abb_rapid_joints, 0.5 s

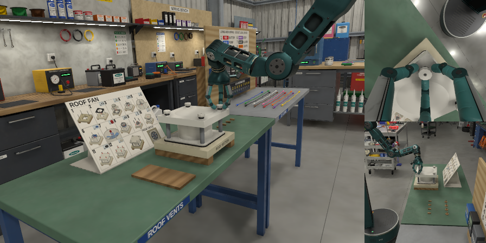R joints 27 30 81 -35 -91 -122, 485 -280 990, 0 0 -100, 3 100 0, 33, tips 0 -25 153, 21 12 152, -22 12 152. Torso joints 804. Base. Camera 382 878 1233, 22 -94 -26, -97 -21 -6
MoveAbsJ [27.3,30.2,80.6,-35.4,-91.0,-122.5], vmax, fine, tool0;
g_MoveTo 32.9;
Set_thumb [0.0,-25.4,152.5];
Set_index [20.7,11.9,151.8];
Set_middle [-21.6,12.5,152.4];
Set_torso [804.1];
Set_base [0.0,0.0,0.0];

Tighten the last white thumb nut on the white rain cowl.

MoveAbsJ [32.7,24.0,91.1,-9.1,-75.8,-167.4], vmax, fine, tool0;
g_MoveTo 25.6;
Set_thumb [0.0,-21.7,152.5];
Set_index [15.6,8.8,152.4];
Set_middle [-19.6,10.9,152.5];
Set_base [0.1,0.0,0.0];
